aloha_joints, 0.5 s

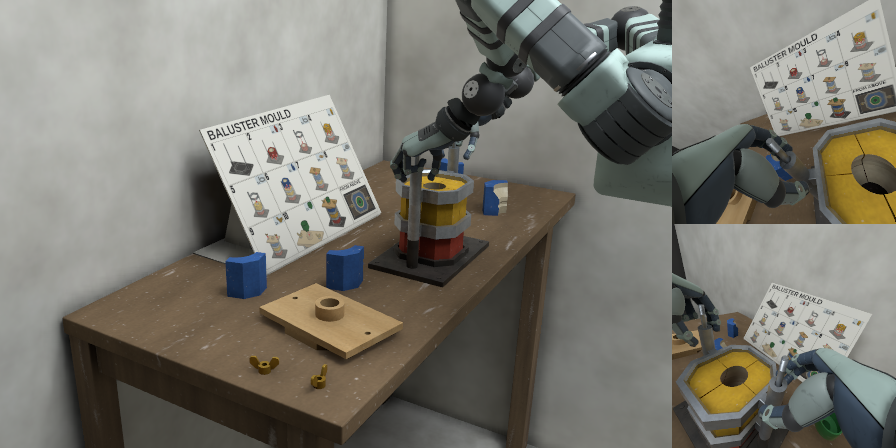R joints 113 66 59 127 26 5 -33, 448 -124 198, -12 58 -81, 98 22 2, 38, tips 13 14 104, 20 64 105, 5 65 105, -8 34 55. L joints 131 5 57 129 68 17 64, 446 51 198, 16 -27 -95, -87 -49 -1, 38, tips 12 -14 104, 20 -65 106, 6 -64 105, -8 -34 55. Torso joints 751. Base. Camera -103 1221 598, 49 -79 -36, -85 -53 0
[2.291, 0.094, 1.001, 2.245, 1.179, 0.299, 1.116, 0.47, 0.012, -0.014, 0.104, 0.020, -0.065, 0.106, 0.006, -0.064, 0.105, -0.008, -0.034, 0.055, 1.981, 1.152, 1.026, 2.218, 0.462, 0.095, -0.583, 0.47, 0.013, 0.014, 0.104, 0.020, 0.064, 0.105, 0.005, 0.065, 0.105, -0.008, 0.034, 0.055, 0.751, 0.000, 0.000, 0.000]

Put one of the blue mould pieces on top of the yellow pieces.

[2.369, 0.156, 1.044, 2.250, 1.168, 0.214, 1.023, 0.50, 0.012, -0.013, 0.104, 0.020, -0.065, 0.106, 0.006, -0.066, 0.105, -0.008, -0.034, 0.055, 2.052, 1.156, 1.064, 2.230, 0.542, 0.049, -0.522, 0.47, 0.013, 0.014, 0.104, 0.020, 0.064, 0.105, 0.005, 0.064, 0.105, -0.008, 0.034, 0.055, 0.751, 0.000, 0.000, 0.000]
